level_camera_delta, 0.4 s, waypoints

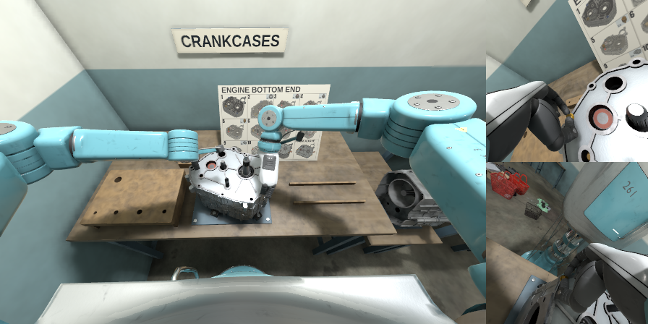R 78 470 254, 0 100 0, -19 0 -98, 1, tips 18 34 106, 19 56 108, 6 43 70. L -174 470 355, 0 100 0, 49 0 -87, 1, tips 17 -34 107, 19 -55 108, 7 -44 70. Base. Camera 653, 0 79 61, 100 0 0

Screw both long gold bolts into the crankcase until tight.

R500501503500602501499t500503498i501496498m500500499 L502502501500602500499t501492496i501509495m500500496 B500500500
